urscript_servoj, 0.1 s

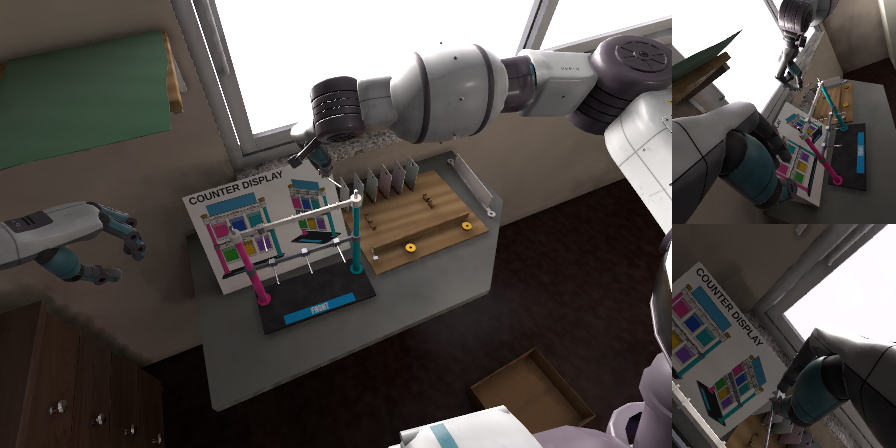R joints 130 8 -91 96 61 -83 62, 727 214 356, 13 -20 -97, 92 39 5, 0, tips 22 43 153, 25 71 155, 9 55 80. L joints 119 104 -73 105 128 -71 -45, 508 584 418, 15 -14 -98, -69 70 -20, 24, tips 21 -35 153, 30 -80 155, 6 -80 155. Torso joints 428. Base. Camera 132 279 865, 63 -9 -77, -21 -98 -5
servoj([2.2739, 0.1468, -1.5960, 1.6712, 1.0615, -1.4481, 1.0906]) # right
rq_move(255) # right
set_thumb([0.022, 0.043, 0.153]) # right
set_index([0.025, 0.071, 0.155]) # right
set_middle([0.009, 0.055, 0.080]) # right
servoj([2.0853, 1.8199, -1.2813, 1.8316, 2.2263, -1.2425, -0.7770]) # left
rq_move(203) # left
set_thumb([0.021, -0.035, 0.153]) # left
set_index([0.030, -0.080, 0.155]) # left
set_middle([0.006, -0.080, 0.155]) # left
set_torso([0.428])
set_base([0.000, 0.000, 0.0000])

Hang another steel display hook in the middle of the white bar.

servoj([2.2958, 0.0128, -1.6031, 1.6139, 1.0994, -1.5959, 1.2716]) # right
set_thumb([0.022, 0.050, 0.152]) # right
set_index([0.026, 0.065, 0.153]) # right
servoj([2.0842, 1.8215, -1.2848, 1.8335, 2.2273, -1.2387, -0.7793]) # left
rq_move(202) # left
set_thumb([0.022, -0.035, 0.153]) # left
set_index([0.030, -0.081, 0.155]) # left
set_torso([0.430])
